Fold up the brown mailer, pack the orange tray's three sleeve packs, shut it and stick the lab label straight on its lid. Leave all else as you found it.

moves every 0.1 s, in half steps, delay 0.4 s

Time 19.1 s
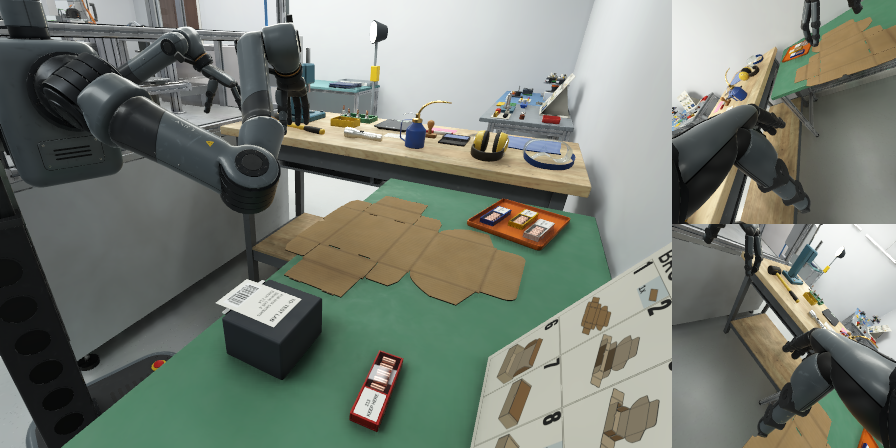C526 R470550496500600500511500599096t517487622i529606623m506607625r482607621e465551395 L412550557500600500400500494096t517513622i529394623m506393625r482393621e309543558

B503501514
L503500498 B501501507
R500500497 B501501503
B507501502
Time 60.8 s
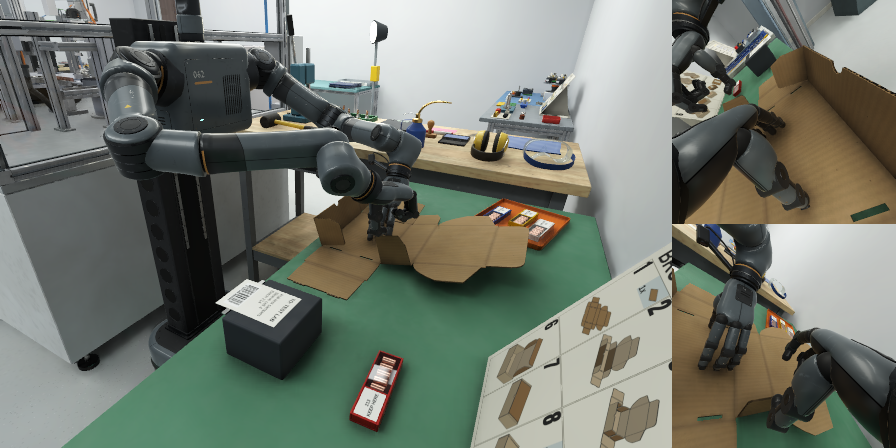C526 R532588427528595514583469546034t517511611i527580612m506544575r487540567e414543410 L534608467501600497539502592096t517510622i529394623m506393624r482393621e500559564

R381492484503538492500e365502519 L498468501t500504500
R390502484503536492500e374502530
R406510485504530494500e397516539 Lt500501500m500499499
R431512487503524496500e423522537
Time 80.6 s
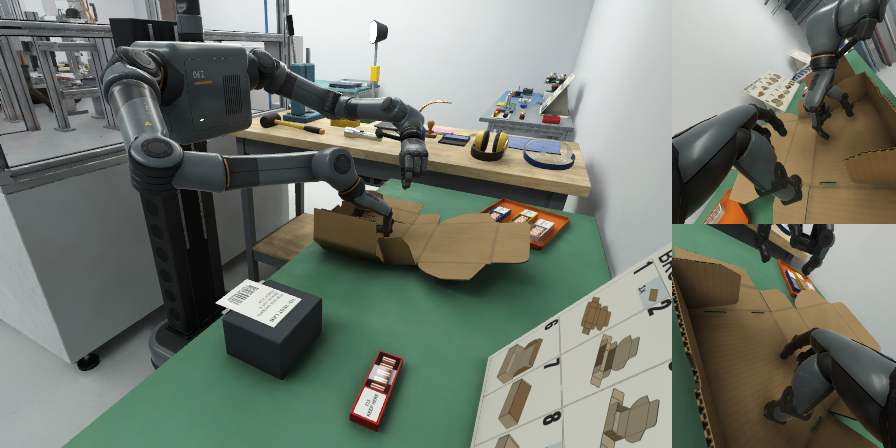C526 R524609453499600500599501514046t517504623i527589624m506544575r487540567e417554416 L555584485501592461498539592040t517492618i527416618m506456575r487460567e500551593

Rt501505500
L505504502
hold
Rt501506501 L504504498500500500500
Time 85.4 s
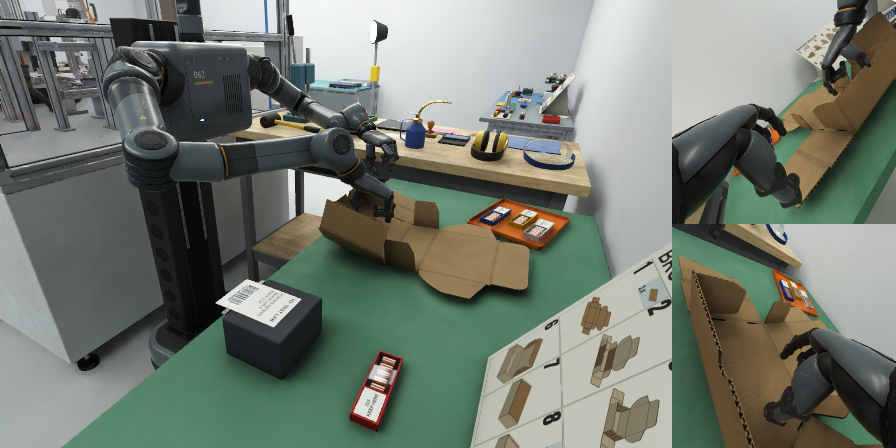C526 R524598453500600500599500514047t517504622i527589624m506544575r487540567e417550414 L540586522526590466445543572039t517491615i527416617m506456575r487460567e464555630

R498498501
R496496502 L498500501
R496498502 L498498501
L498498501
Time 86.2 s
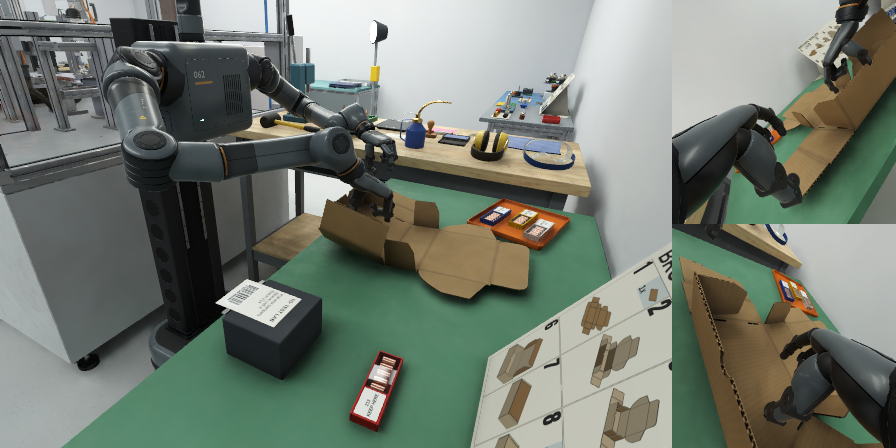C526 R524598453500600500599500514046t517504623i527589624m506544575r487540567e416550414 L540586522526591467444542571039t517491615i527416617m506456575r487460567e463555630

Le486530489
Le481542483
Le482540480
R500498500
hold
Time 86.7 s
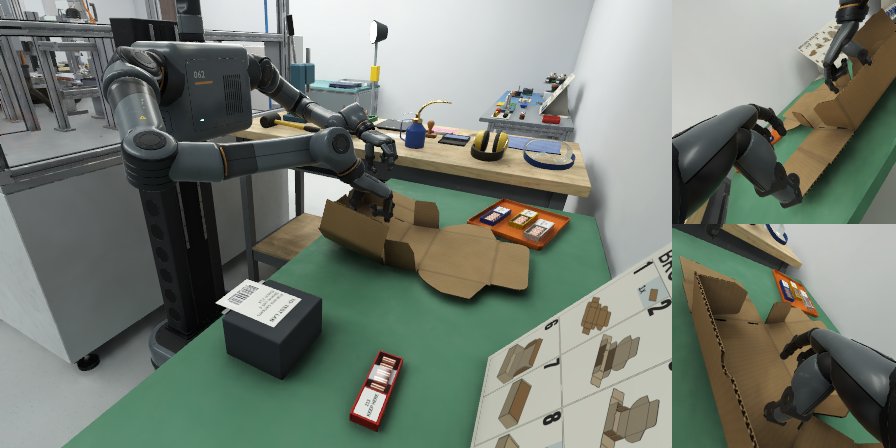C526 R524598453500600500599500514046t517504623i527589624m506544575r487540567e416550414 L540586522526591467444542571039t517491615i527416617m506456575r487460567e463556629

hold
L504546498
L506590499500502500500
L508586498
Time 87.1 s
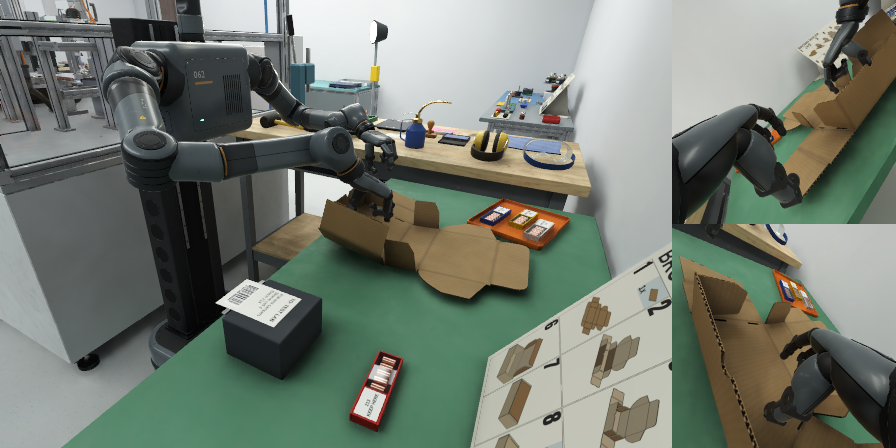C526 R524598453500600500599500514046t517504623i527589624m506544575r487540567e416550414 L540586523526591467444542571039t517491615i527416617m506456575r487460567e460563626

R501502502 L511558495
R504514505 L521528488
R507526505500502500500 L530510483
R508532503 L529500486
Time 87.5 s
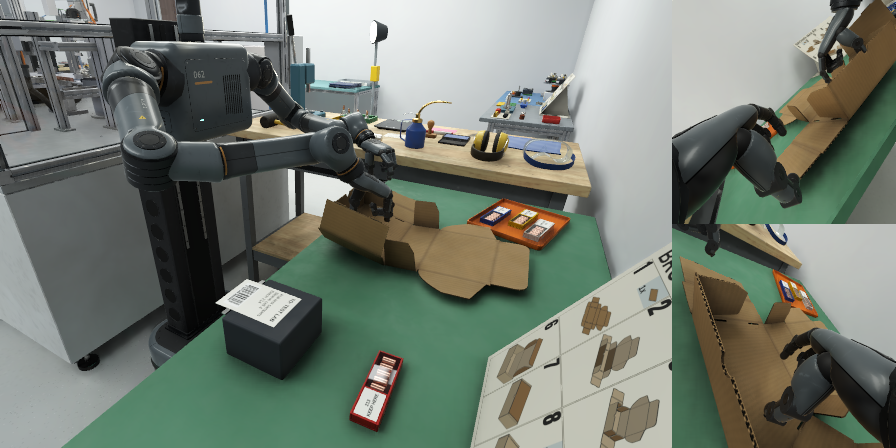C526 R524598453500600500599500514046t517504623i527589624m506544575r487540567e417550414 L541596523526591467444542572039t517491615i527416617m506456575r487460567e458566625

R503532501 L521494488500502500500
R498536501e497508504 L509482487500512500500
R497536499 L502470486499522498500
R499530498 L500476491500516500500
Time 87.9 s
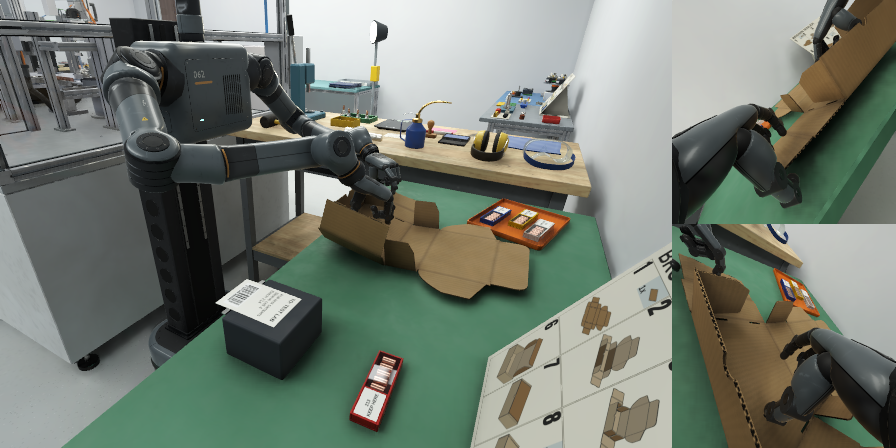C526 R525601454500600500599500514047t517504623i527589624m506544575r487540567e417551415 L545604520526591467445542572039t517491615i527416617m506456575r487460567e461569620

R500522500 L499488498500508500500
R499518498 L498490496498506501500
L499486494501508502500
L494468483504522503500e544438508
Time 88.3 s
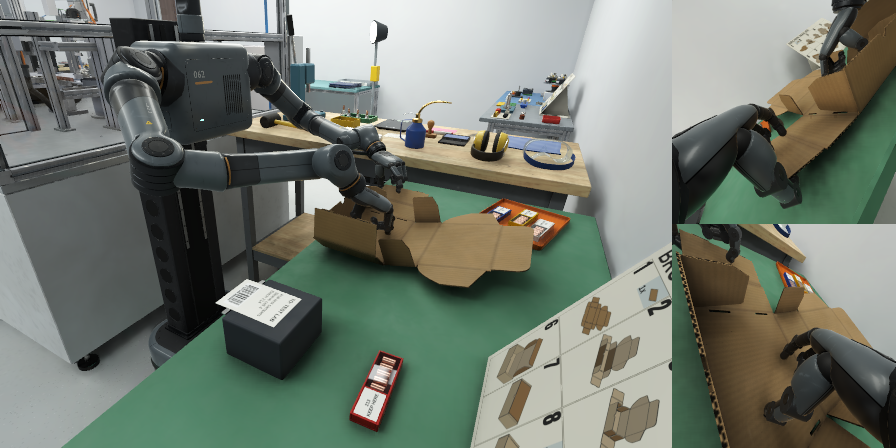C526 R525608454500600500599500514047t517504622i527589624m506544575r487540567e418553417 L548600517523591464452543576039t517492615i527416617m506456575r487460567e469562622

L490448469506534504500e567404501
L485440459513542505500t500499500e573412481
L480440450520544506500
Rt501501500 L478452455520538506500t500498500
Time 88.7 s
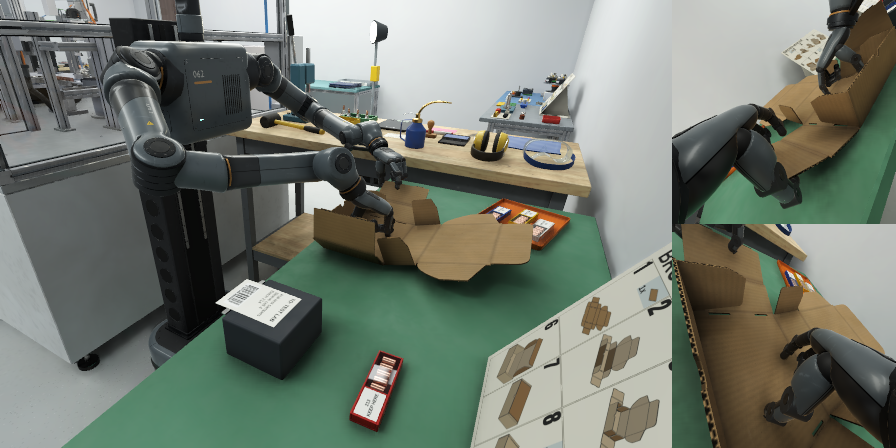C526 R525609454499600500599501514047t517503622i527589624m506544575r487540567e418554417 L547597516521591463456542579039t517492616i527416617m506456575r487460567e473556623

L487480473515520504500
L513534523515480504500
L531582569514444506500
L507586579512438506500
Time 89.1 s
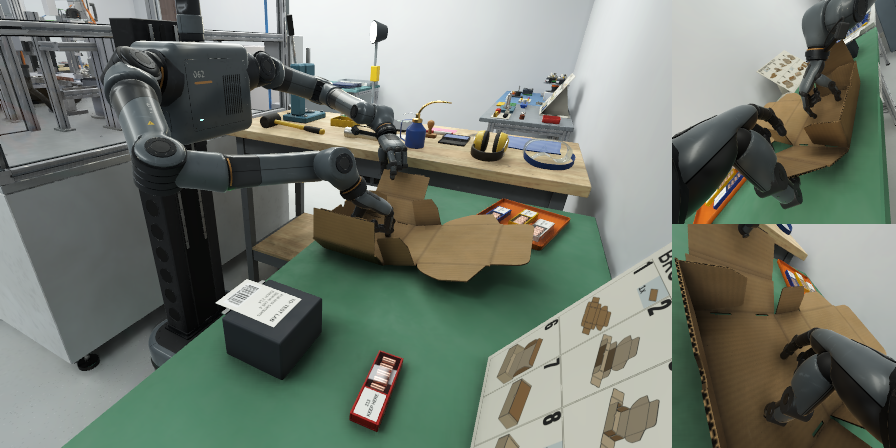C526 R525609454499600500599501514047t516503622i527589624m506544575r487540567e418554417 L543585508508594468480533592040t517492616i527416617m506456575r487460567e487541619

L478556564508452503500
L469476528504490500500
L479412493502526499500t500498497i500503497e513424509
L505424460504538498500t500495500i499506499r500500499e540458476
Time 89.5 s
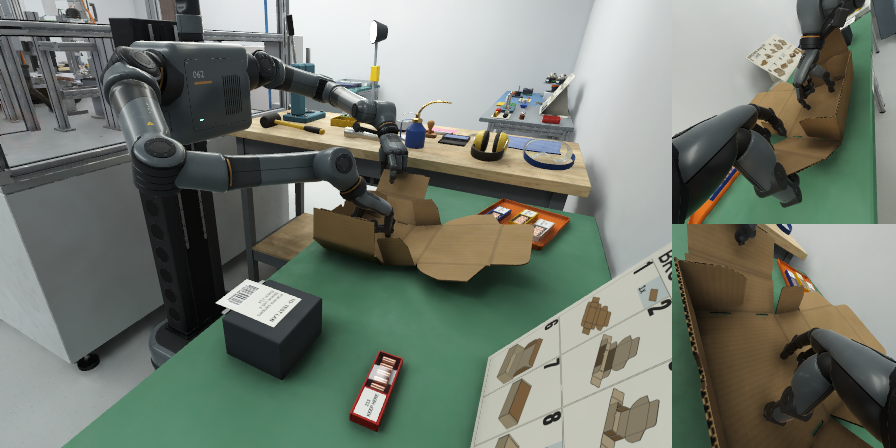C526 R525609454499600500599501514047t517503622i527589624m506544575r487540567e418554417 L545591512507598480469521592038t517491616i527416617m506456575r487460567e488540620

L529466440506538499500t500499498i500501498r500500499
L548482419510544497500t500497496i500502497r500499500
L556484404511550495500t500494499i499506499m500500498r500500499
L557484397510552493500t500500498i500500498m500500501r500500501
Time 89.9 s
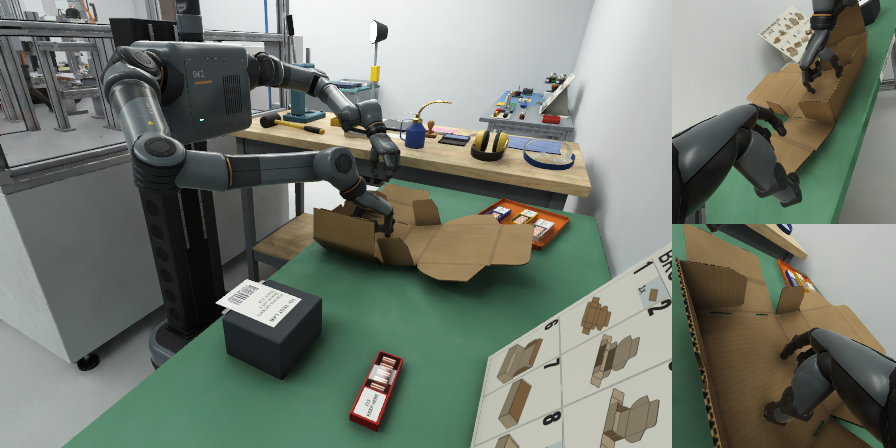C526 R525609454499600500599501514046t517504622i527589624m506544575r487540567e418554417 L539588520508598484459518589037t517490615i527417616m506456575r487460567e483533626

L557486397510552493500t500498496i500502496m500500501
L556490404510550493500
L553496412510546493500t500498497i500502497
L546504425508538494500t500497499i500503499
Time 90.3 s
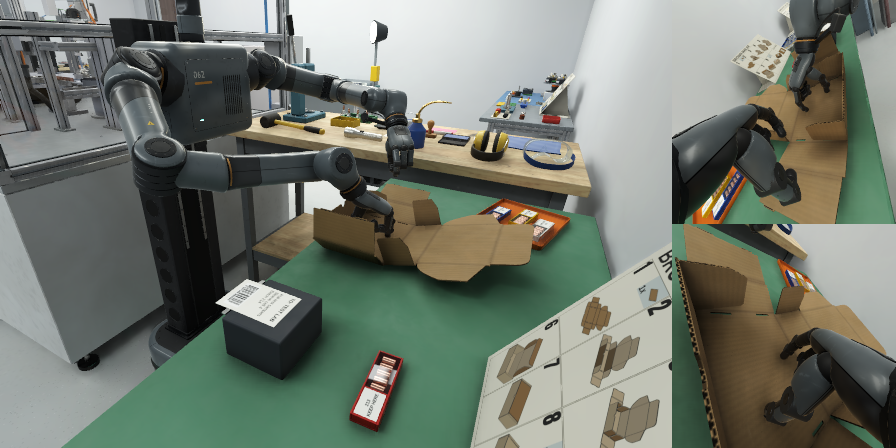C526 R525609454499600500599501514047t517503622i527589624m506544575r487540567e418554417 L548582504506599488491512599030t517486612i527422613m506456574r487459566e497539608

L539512439506532495500t500496499i500503499m500500499r500500499
Rt501501501 L532514456505524496500t500499500i500501500m500500499
L516508479503510496500t500497499i500504499
Lt501490498i499511497m500500498r500500498
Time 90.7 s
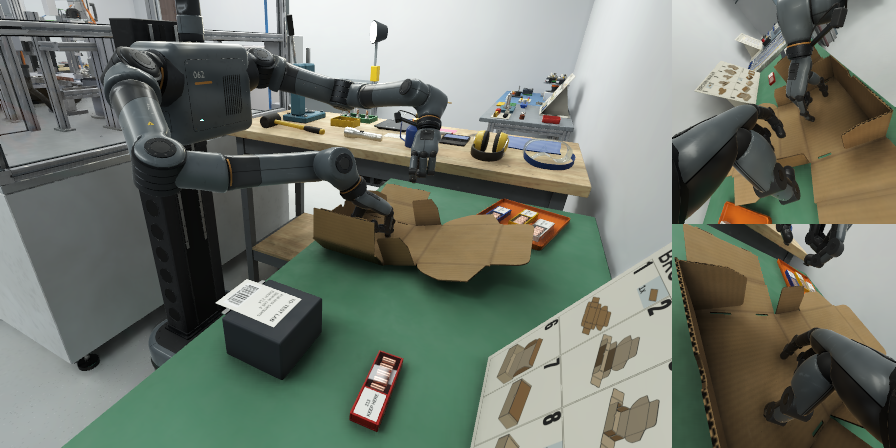C526 R525609454499600500599501514047t517503622i527589624m506544575r487540567e418554417 L559580483506600494529504595027t517484608i527424609m506456575r487460567e509539574

Rt500502500 L506504504t500499500i500500501m500500501r500500501
Li500497502m500500501r500500501
Rt501503500 Li500495502
hold
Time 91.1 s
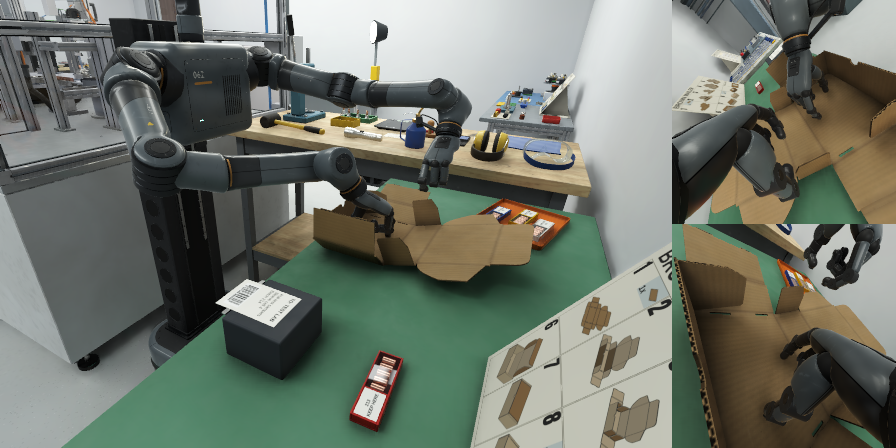C526 R525609454499600500599501514047t518503623i527589624m506544575r487540567e418554417 L564582473507600496547501588023t517481607i526427609m506456574r487460566e508533550

hold
Rt501503500 L506504499
hold
Rt501504500
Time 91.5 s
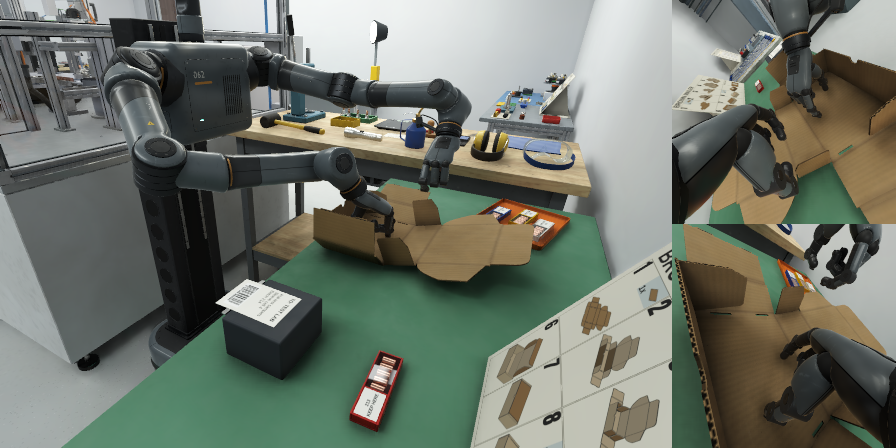C526 R525609454499600500599501514047t517503623i527589624m506544575r487540567e418554417 L565582473507600496546500589020t517479607i526428609m506456575r487460567e508533551

hold
Rt501504501
Rt501504501
R500516500t501505501 L504502498
